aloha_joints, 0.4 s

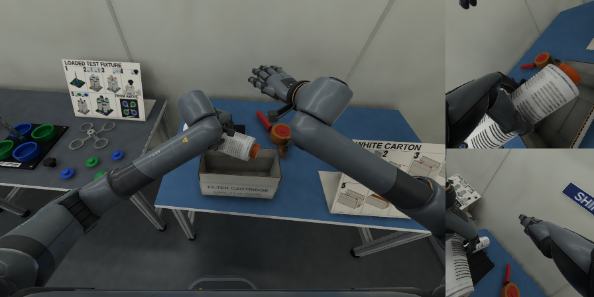R joints 26 55 -33 132 18 -65 51, 579 -129 1161, 40 10 -91, 88 24 41, 28, tips 59 103 74, 33 143 96, 6 153 102, -22 144 97. L joints 35 28 -46 112 25 -81 39, 556 4 1033, -1 1 -100, -91 42 1, 74, tips 17 -3 124, 28 -94 126, 6 -94 124, -17 -93 121. Torso joints 769. Base. Head 0 52. Camera 126 0 1517, 62 0 -78, 0 -100 0
[0.617, 0.496, -0.802, 1.954, 0.433, -1.408, 0.673, 0.78, 0.017, -0.003, 0.124, 0.028, -0.094, 0.126, 0.006, -0.094, 0.124, -0.017, -0.093, 0.121, 0.455, 0.953, -0.574, 2.300, 0.323, -1.140, 0.894, 0.29, 0.059, 0.103, 0.074, 0.033, 0.143, 0.096, 0.006, 0.153, 0.102, -0.022, 0.144, 0.097, 0.769, 0.000, 0.000, 0.000, 0.001, 0.902]

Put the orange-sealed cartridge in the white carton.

[0.640, 0.284, -0.946, 1.889, 0.135, -1.636, 1.063, 0.62, 0.019, -0.040, 0.120, 0.027, -0.074, 0.126, 0.006, -0.081, 0.124, -0.017, -0.086, 0.122, 0.454, 0.953, -0.574, 2.300, 0.322, -1.140, 0.895, 0.29, 0.058, 0.103, 0.074, 0.033, 0.142, 0.097, 0.006, 0.152, 0.102, -0.022, 0.144, 0.097, 0.769, 0.000, 0.000, 0.000, 0.001, 0.904]
